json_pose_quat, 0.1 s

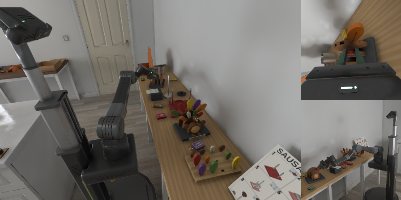R 489 803 119, 75 32 -58, -25 -67 -70, 27. Base. Camera 186 -610 744, 13 84 -53, 98 -19 -5
{"arm": {"position": [0.489, 0.803, 0.119], "rotation": [0.300, -0.845, 0.274, -0.348], "gripper": 0.027}, "base": [0.000, 0.000, 0.000]}

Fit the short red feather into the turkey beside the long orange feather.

{"arm": {"rotation": [0.300, -0.846, 0.273, -0.347], "gripper": 0.039}}
